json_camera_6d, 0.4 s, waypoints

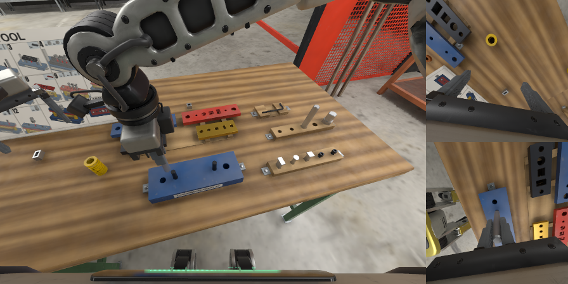R -113 28 338, 1 62 79, -23 -76 60, 15. L -410 -25 364, 0 61 79, -64 60 -47, 110. Base. Head 0 52. Camera 1283, 0 -62 -79
{"right": {"position": [-0.113, 0.028, 0.338], "rotation": [-0.972, 0.188, -0.140, -0.234, -0.765, 0.600], "gripper": 0.015}, "left": {"position": [-0.410, -0.025, 0.364], "rotation": [0.766, 0.508, -0.395, -0.643, 0.604, -0.470], "gripper": 0.110}, "base": [0.000, 0.000, 0.000], "head": [0.001, 0.908]}

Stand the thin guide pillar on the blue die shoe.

{"right": {"position": [-0.134, 0.048, 0.348], "rotation": [-0.972, 0.185, -0.143, -0.234, -0.766, 0.599], "gripper": 0.000}, "left": {"position": [-0.410, -0.025, 0.364], "rotation": [0.766, 0.508, -0.395, -0.643, 0.605, -0.470], "gripper": 0.110}, "base": [0.000, 0.000, 0.000], "head": [0.001, 0.907]}
